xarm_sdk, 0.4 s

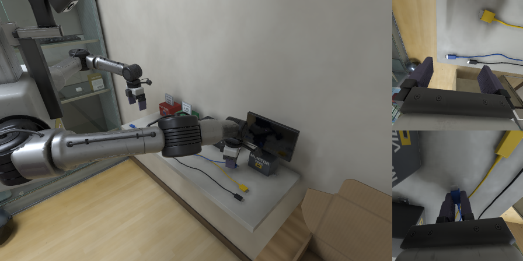R 671 -205 38, 0 0 -100, -73 -68 0, 15. L 419 330 129, 0 0 -100, 31 -95 0, 94. Base. Camera 240 -767 637, 37 76 -53, 90 -43 0
right.set_servo_cartesian([670.5, -205.0, 37.5, -179.9, 0.3, -46.9])
right.set_gripper_position(134)
left.set_servo_cartesian([419.2, 330.0, 128.5, 179.9, 0.0, 17.8])
left.set_gripper_position(850)
base.move(0.0, 0.0, 0.0)

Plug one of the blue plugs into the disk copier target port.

right.set_servo_cartesian([649.8, -141.1, 47.7, -179.9, 0.1, -30.9])
right.set_gripper_position(3)
left.set_servo_cartesian([419.1, 330.4, 128.6, 179.9, -0.1, 17.8])
base.move(-0.1, 0.0, 0.0)
